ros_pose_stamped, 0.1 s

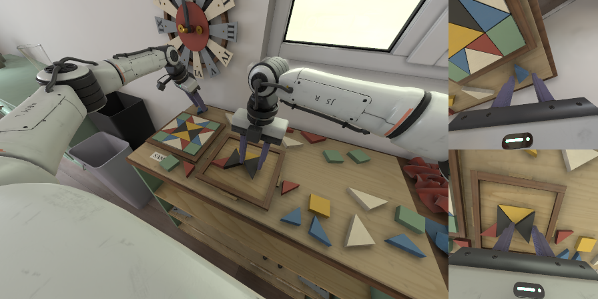R 450 96 54, 0 0 -100, 0 -100 0, 48. L 679 440 41, 40 -14 -91, 34 94 1, 48. Base. Head 27 46. Camera 142 36 425, 62 31 -72, 45 -89 0
right_pose: {position: {x: 0.4496, y: 0.0959, z: 0.0535}, orientation: {x: 1.000, y: 0.001, z: -0.001, w: 0.001}}
right_gripper: {position: 0.0477}
left_pose: {position: {x: 0.6788, y: 0.4401, z: 0.0414}, orientation: {x: 0.167, y: 0.962, z: -0.034, w: 0.214}}
left_gripper: {position: 0.0481}
base: {forward: 0.0000, left: 0.0000, turn_left: 0.000}
head: {pan: 0.469, tilt: 0.808}

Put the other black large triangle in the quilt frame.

right_pose: {position: {x: 0.4506, y: 0.0962, z: 0.0485}, orientation: {x: 1.000, y: 0.000, z: -0.001, w: 0.001}}
right_gripper: {position: 0.0577}
left_pose: {position: {x: 0.6790, y: 0.4401, z: 0.0378}, orientation: {x: 0.163, y: 0.962, z: -0.033, w: 0.215}}
left_gripper: {position: 0.0281}
head: {pan: 0.471, tilt: 0.806}
